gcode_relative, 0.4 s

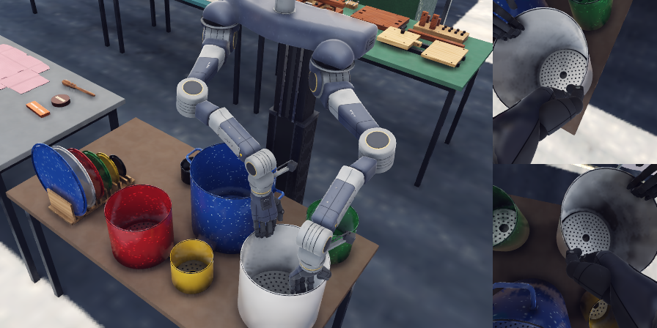R 354 190 275, -34 -47 -81, 36 74 -58, 14, tips 51 87 77, 21 115 120, 4 115 122, -12 114 119, -30 109 99. L 526 495 280, 23 53 -82, 46 68 57, 12, tips 48 -86 75, 20 -114 121, 3 -113 123, -13 -113 120, -30 -109 99. Base. Camera 1255 737 1345, -63 -44 -64, -60 80 5

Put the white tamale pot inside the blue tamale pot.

T1 G91 G1 X0.2 Y0.4 Z4.8 A0.0 B0.0 C0.0 S0.0
T2 G91 G1 X-0.5 Y0.1 Z4.6 A0.0 B0.0 C0.0 S0.0
T2 M100 (thumb) 2.0 0.1 1.5
T2 M100 (ring) -1.2 -0.1 0.0
